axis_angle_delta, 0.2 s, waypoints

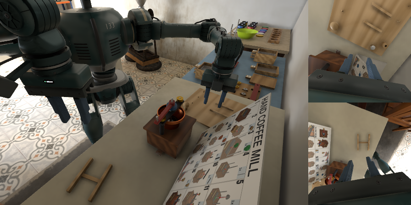R 496 -118 273, 0 -1 -100, -50 -86 1, 40. L 471 337 141, 1 -2 -100, 79 61 0, 42. Base. Camera 804 -62 512, -72 32 -62, 42 91 -2

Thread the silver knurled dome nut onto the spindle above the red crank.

right position: 0.0 0.0 0.0
left position: 2.1 3.1 -3.8; rotation: 0.62 0.35 0.71 1.4
